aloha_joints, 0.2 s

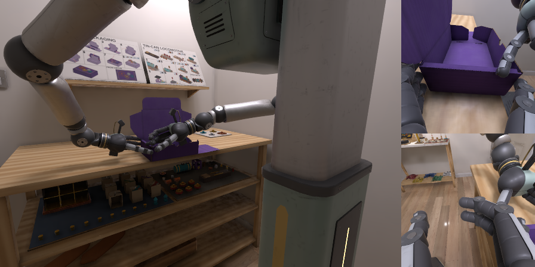R joints 24 30 -63 101 -29 2 118, 406 135 891, 10 94 -31, 100 -9 3, 57, tips 0 -78 144, 23 -4 138, 0 -4 137, -23 84 142. L joints 52 40 -85 60 -37 57 110, 536 123 845, -5 -95 -29, -100 5 0, 126, tips 0 84 141, 23 -81 143, 0 -79 143, -23 -77 145. Torso joints 800. Base. Camera -278 398 1059, 80 -57 -18, -58 -82 1
[0.900, 0.698, -1.477, 1.047, -0.654, 0.986, 1.925, 1.00, 0.000, 0.084, 0.141, 0.023, -0.081, 0.143, 0.000, -0.079, 0.143, -0.023, -0.077, 0.145, 0.425, 0.532, -1.100, 1.767, -0.501, 0.030, 2.057, 0.45, 0.000, -0.078, 0.144, 0.023, -0.004, 0.138, 0.000, -0.004, 0.137, -0.023, 0.084, 0.142, 0.800, 0.000, 0.000, 0.000]

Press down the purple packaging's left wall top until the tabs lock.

[0.898, 0.698, -1.472, 1.049, -0.652, 0.983, 1.928, 1.00, 0.000, 0.087, 0.139, 0.023, -0.087, 0.140, 0.000, -0.084, 0.140, -0.023, -0.082, 0.142, 0.423, 0.528, -1.099, 1.754, -0.513, 0.040, 2.079, 0.45, 0.000, -0.078, 0.144, 0.023, -0.005, 0.137, 0.000, -0.004, 0.138, -0.023, 0.077, 0.146, 0.799, 0.000, 0.000, 0.000]
